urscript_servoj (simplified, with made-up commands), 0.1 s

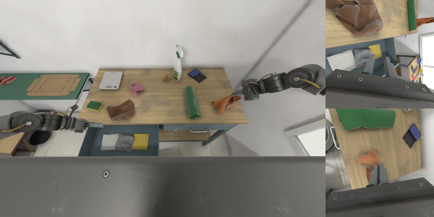R joints 74 71 -88 97 -50 -2 17, 548 -453 1035, 40 26 -88, 90 5 43, 4. L joints 36 82 -75 109 -27 20 92, 368 373 970, 20 -70 -68, -40 -69 60, 27. Torso joints 893. Base. Head 0 59. Camera 118 0 1573, 52 0 -86, 0 -100 0
right: servoj([1.2918, 1.2349, -1.5284, 1.6985, -0.8645, -0.0427, 0.3005])
right: rq_move(246)
left: servoj([0.6229, 1.4250, -1.3047, 1.9038, -0.4692, 0.3510, 1.6012])
left: rq_move(193)
set_torso([0.893])
set_base([0.000, 0.000, 0.0000])
set_head([-0.0015, 1.0283])

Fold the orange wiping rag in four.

right: servoj([1.2840, 1.3346, -1.4669, 1.7812, -0.7454, 0.0329, 0.2377])
right: rq_move(241)
left: servoj([0.6730, 1.3810, -1.2647, 1.8968, -0.4870, 0.3872, 1.5264])
